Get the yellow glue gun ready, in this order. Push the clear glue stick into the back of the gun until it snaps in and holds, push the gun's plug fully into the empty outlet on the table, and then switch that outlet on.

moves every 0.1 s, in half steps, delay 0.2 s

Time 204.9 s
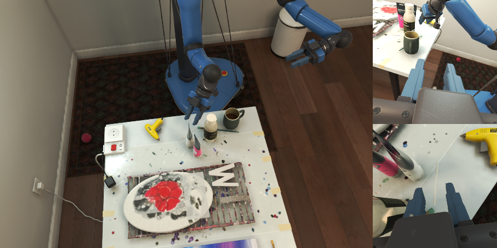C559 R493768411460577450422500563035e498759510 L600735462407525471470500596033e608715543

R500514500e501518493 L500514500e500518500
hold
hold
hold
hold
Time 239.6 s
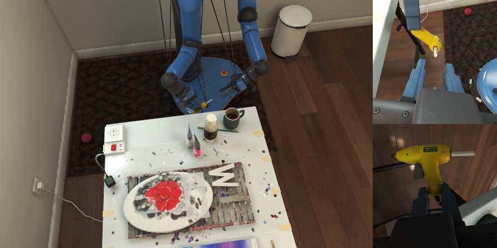C559 R502795447554583490581451532022e496764526 L531787463421558481501533594030e568747554

hold
hold
R490494498495496504500 L499492498502500499503
R476486495488494512500 L500476496504496500511
R455476491478488525500 L503454492507492501500
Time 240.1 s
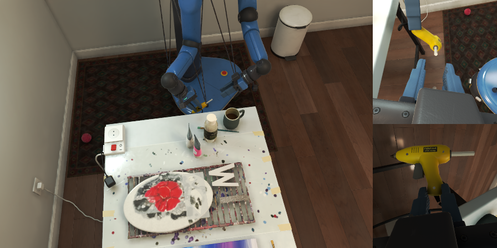C559 R501794446552584489582454535022e496764526 L531785463421558481501532595030e568747553

R439468489471482534500 L505436491511488500520
R433466492475478543500 L503422492513486499500
R432468494481476552500 L502416495514484498521
R437472495489474555500 L505414496515482500500
R441474495495472554500 L504414500515482500510
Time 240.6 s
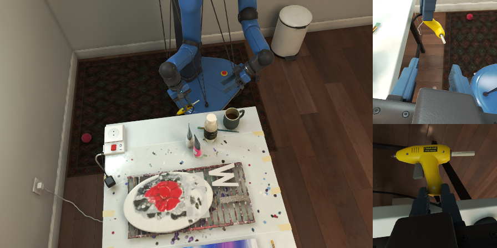C559 R484785444520595477582497557022e496764526 L532765461424561477488521597061e568746552

R449474494499470553500 L505416507515480500500
R457474490501466552500 L505416511515478500510
R462476488503462551500 L507416517515476500500
R467478484505460546500 L509418520515474500510
R473482479508456543500 L508424523513474501500
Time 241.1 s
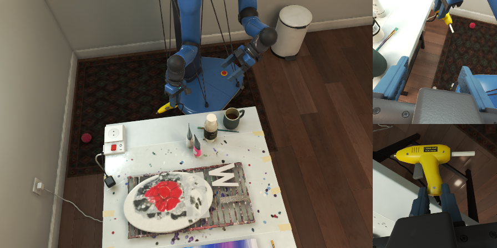C559 R472778442482596477556529577022e495764523 L534743463429565471469509595081e568744550

R476484475509454540500 L506434524511476500503
R480486474509452535500 L503452518507482501500
R483488475512448532500 L503472512505490502500
R484492472512448532500 L502488506503496501500
R485494470511448530500
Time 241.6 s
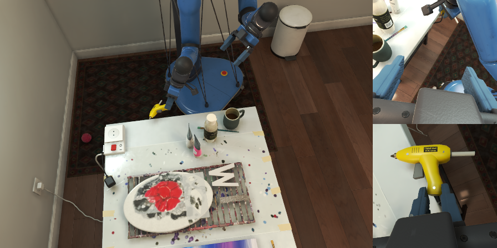C559 R465773435460587470498532595022e494764521 L536726469435567464451500587094e568743548

R486496469513448529500
R485496471515446529500
R485498471515446529500
R485502471512448528500
R485510471511454526500
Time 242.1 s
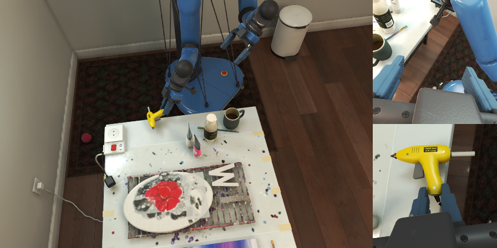C559 R461772427455580460449514585022e494764520 L536726469435567464451500587094e568743548

R487520475510462524500
R490532487506476515500
R494538496
R497532499
R498524501498500501524
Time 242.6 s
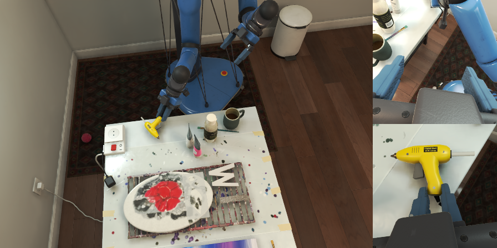C559 R458779422455576453426498567022e495764523 L536726469435567464451500587094e568743548

hold
R500504500
hold
hold
hold
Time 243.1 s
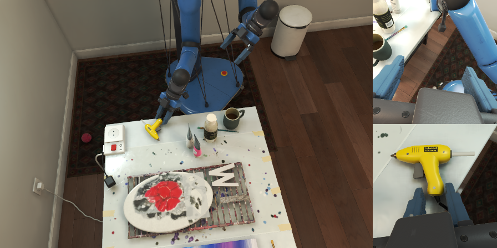C559 R458781422455576453426498567046e495764524 L536726469435567464451500587094e568743548

hold
hold
hold
hold
R500490500
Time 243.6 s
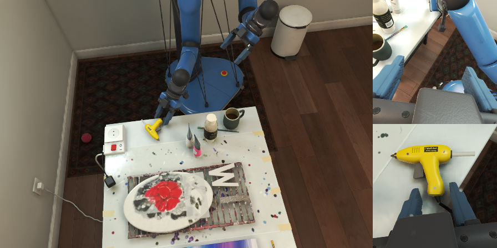C559 R458781422455576453426498567046e495764524 L536726469435567464451500587094e568743548

R500474500
R499452494502498499500
R497436482504494498500
R491446449508484499500
R485462415513472499503
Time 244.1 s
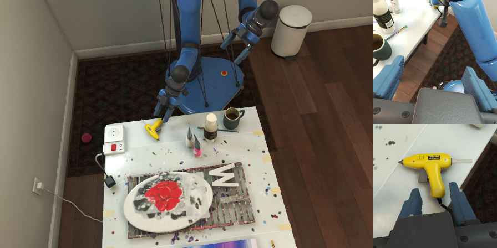C559 R457769419457577452423497564046e494764518 L536726469435567464451500587094e568743548

R477468397515464495500
R472470390515460495505
R468464392512460497500
R464458396507458497500
R457456401504458494500
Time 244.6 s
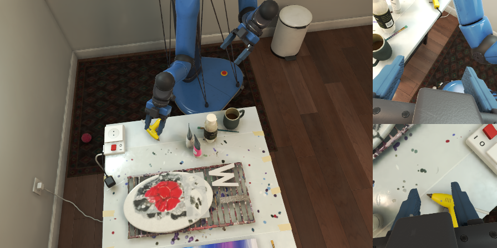C559 R451761392475584451407493536051e484756486 L536726469435567464451500587094e568743548

R450454404502458495504
R441452410498456494500
R437450414493456494500
R431448425488458497500
R426444436484460498503
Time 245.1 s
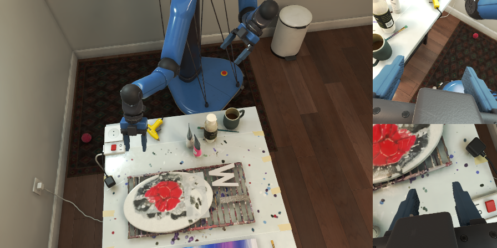C559 R434746364503584446400498491055e466735462 L536726469435567464451500587094e568743548

R422440446480462498500
R423438457478464499500
R429440472478468499500
R438442483478476499500
R455456491483484501500
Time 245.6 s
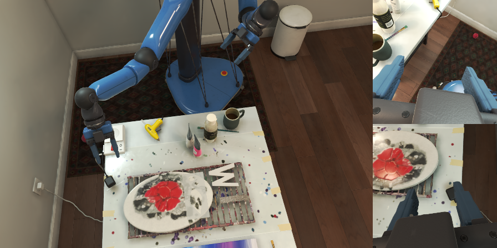C559 R414729352524573436409494459058e446708453 L536726469435567464451500587094e568743548

R474474496490490502503
R489490496494496501500
hold
hold
hold
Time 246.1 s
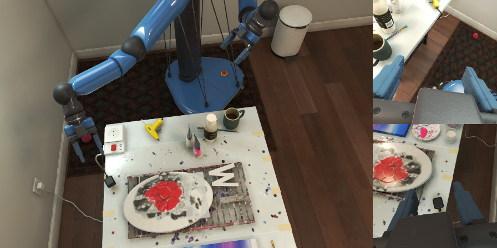C559 R409723351528568432412490453060e441698453 L536726469435567464451500587094e568743548

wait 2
R500504500 L500504500
R500514500e500512500 L500512500e499510498
R498524501e500524500 L500526500e501522497
R500536500e500534500 L500536500e501532497
R500542500e500538500 L500544500e500538500
